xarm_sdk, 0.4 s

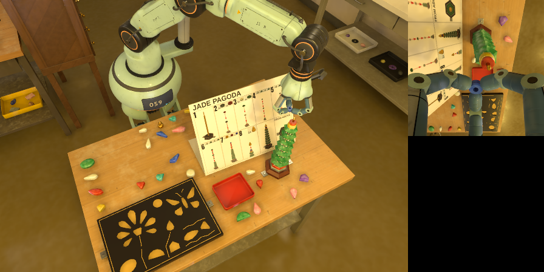R 544 289 330, 0 1 -100, 86 -51 0, 14, tips 0 -15 131, 13 7 131, -13 7 131. Base. Camera 986 -231 1029, -54 27 -79, 46 89 -2
arm.set_servo_cartesian([543.7, 288.8, 329.6, -179.7, -0.4, 59.1])
arm.set_gripper_position(83)
arm.move_thumb(0.0, -15.2, 131.2)
arm.move_index(12.8, 7.5, 131.1)
arm.move_middle(-13.2, 6.8, 131.2)
base.move(0.0, 0.0, 0.0)

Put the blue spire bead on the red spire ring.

arm.set_servo_cartesian([562.6, 290.4, 322.5, -180.3, -0.6, 58.7])
arm.set_gripper_position(0)
arm.move_thumb(0.0, -11.6, 129.3)
arm.move_index(8.1, 4.7, 128.2)
arm.move_middle(-7.9, 4.5, 128.1)
base.move(0.1, 0.1, 0.0)
